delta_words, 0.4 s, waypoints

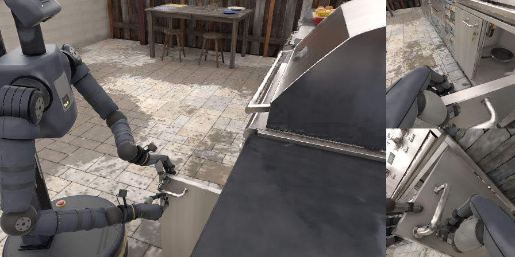R -101 833 925, 41 11 91, 90 10 -42, 0, tips 16 34 124, 22 46 124, 6 45 124, -10 43 56, -22 42 51. L -76 760 955, 49 84 -24, -43 0 -90, 14, tips 15 -30 124, 21 -59 124, 4 -59 125, -12 -61 121, -27 -59 109. Camera 1375, 1 49 87, 100 -2 0

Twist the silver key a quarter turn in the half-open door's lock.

R right 2 away 3 tipaway 0t501520493i499491496m499492495r500500500l500499501 L right 0 tipaway 0 close 14t503470488i499513495m501511495r499502499l500503499
